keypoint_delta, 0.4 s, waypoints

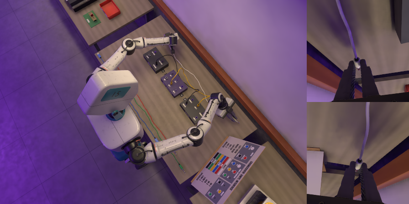R 454 1377 315, 58 74 -33, 62 -14 77, 12. L 11 1378 969, -17 77 62, -94 8 -34, 12. Base. Camera 1459, -6 95 31, 100 6 0

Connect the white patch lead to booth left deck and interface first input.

R455414532477531547470526517 L476410506538537449511535448
